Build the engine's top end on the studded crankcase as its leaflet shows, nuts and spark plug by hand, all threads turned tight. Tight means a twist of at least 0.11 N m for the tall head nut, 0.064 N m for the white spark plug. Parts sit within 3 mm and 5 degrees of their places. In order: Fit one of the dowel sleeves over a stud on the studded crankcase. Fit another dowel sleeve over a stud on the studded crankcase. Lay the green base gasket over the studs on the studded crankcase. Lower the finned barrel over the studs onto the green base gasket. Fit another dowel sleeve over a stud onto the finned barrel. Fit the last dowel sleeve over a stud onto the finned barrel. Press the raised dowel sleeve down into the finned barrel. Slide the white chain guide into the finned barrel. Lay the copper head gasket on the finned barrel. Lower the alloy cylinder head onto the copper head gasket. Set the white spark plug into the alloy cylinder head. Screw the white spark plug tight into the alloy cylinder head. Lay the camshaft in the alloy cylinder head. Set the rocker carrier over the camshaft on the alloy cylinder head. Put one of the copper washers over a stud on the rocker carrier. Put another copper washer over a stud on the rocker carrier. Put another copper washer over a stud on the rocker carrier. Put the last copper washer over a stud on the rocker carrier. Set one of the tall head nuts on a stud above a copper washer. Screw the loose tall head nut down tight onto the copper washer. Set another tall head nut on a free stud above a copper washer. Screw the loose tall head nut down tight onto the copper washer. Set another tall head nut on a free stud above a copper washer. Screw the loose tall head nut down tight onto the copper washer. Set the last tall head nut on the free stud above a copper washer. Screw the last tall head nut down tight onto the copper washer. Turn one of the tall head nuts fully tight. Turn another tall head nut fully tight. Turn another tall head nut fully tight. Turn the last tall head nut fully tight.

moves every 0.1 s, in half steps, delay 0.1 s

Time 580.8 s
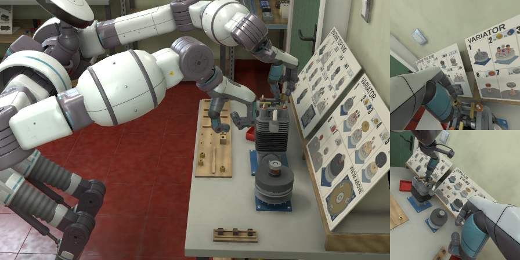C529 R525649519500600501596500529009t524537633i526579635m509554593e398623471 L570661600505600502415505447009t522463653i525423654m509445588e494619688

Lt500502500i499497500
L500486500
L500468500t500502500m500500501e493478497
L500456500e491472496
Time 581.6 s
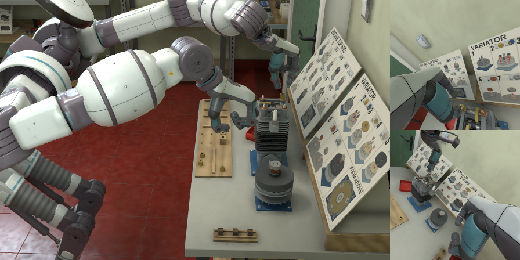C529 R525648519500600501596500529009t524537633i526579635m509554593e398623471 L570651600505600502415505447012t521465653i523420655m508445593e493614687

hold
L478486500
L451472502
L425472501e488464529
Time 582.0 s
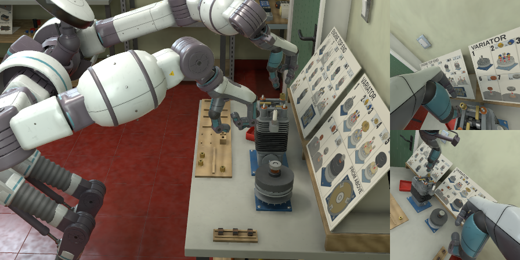C529 R525649519499600501596500529009t524537633i526579635m509554593e398623471 L565648600505600502415505447012t521465653i523420655m508445593e492613689

L409486502e480448535
L399500504e483458536
L396514503e482460532
L399528504e485470527
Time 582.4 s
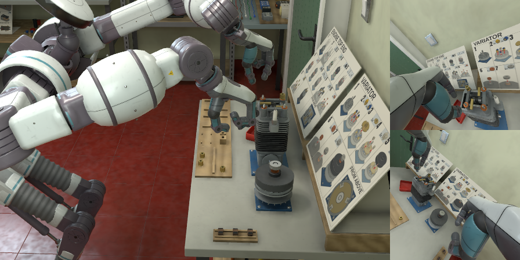C529 R525649519500600501596500529009t524537633i526579635m509554593e398623471 L544648600506600502415506447012t521465653i523419655m508445593e489603696

L398536502e494490522
L403548503501500504500e493488516
L411556502e489478508
L417568503e496492503
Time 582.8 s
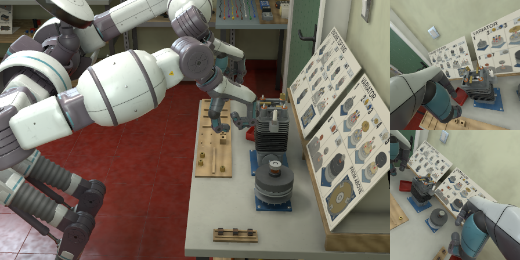C529 R525649519499600501596500529009t524537633i526579635m509554593e398623471 L526656601506600501415506447012t521465653i523419655m508445593e487601700

L425578501e508516498
L435586501e515532493
L445592501e518540490
L455598501e518540488
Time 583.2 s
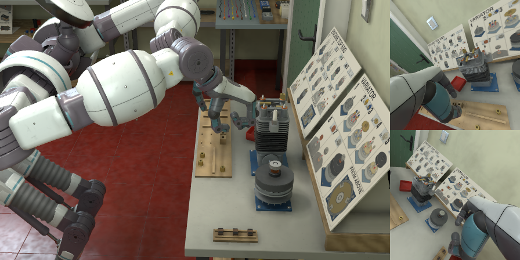C529 R525649519499600501596500529009t524537633i526579635m509554593e398623471 L509675601505600501415505447012t521465653i523419655m508445593e489605699

L464600501e520548486
L474600501e519550484
L484596499e517548484
L492582500e514542487
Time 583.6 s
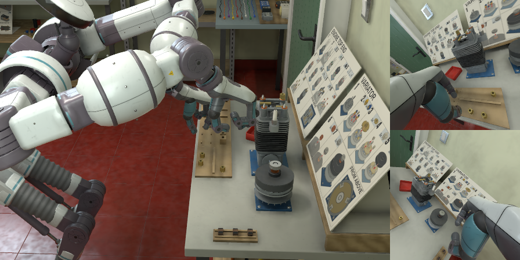C529 R525648519500600501596500529009t524537633i526579635m509554593e398623471 L503694602504600502415505447012t521465653i523419655m508445593e492612696

L494562501
L496534501
hold
L500500500
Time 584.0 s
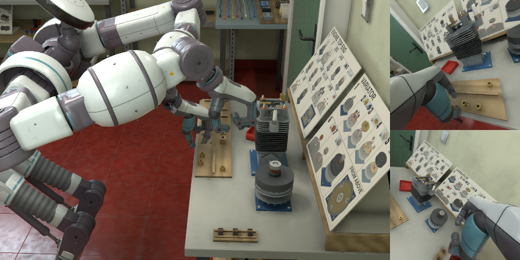C529 R525649519499600501596500529009t524537633i526579635m509554593e398624471 L502705602504600502415504447012t521465653i523419655m508445593e495620694

hold
L502504500
L511520494
L520540490500500502500
